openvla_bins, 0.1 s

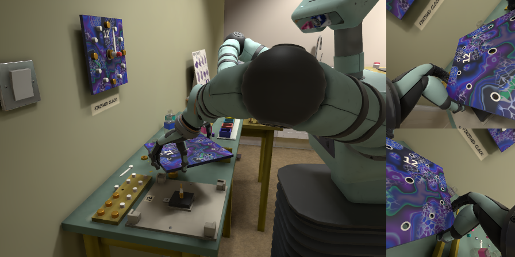R 13 26 869, 2 94 34, -95 -10 31, 62, tips 9 1 104, 15 78 105, 4 73 105. L -58 97 675, 1 94 34, 95 10 -31, 60, tips 10 -3 104, 15 -77 105, 3 -73 105. Base. Camera 430, -1 -94 -34

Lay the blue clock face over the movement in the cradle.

128 128 128 128 128 128 147 128 128 128 128 128 128 128 128 128 128 128 128 128 128 128 145 127 129 128 128 128 128 128 127 128 128 128 128
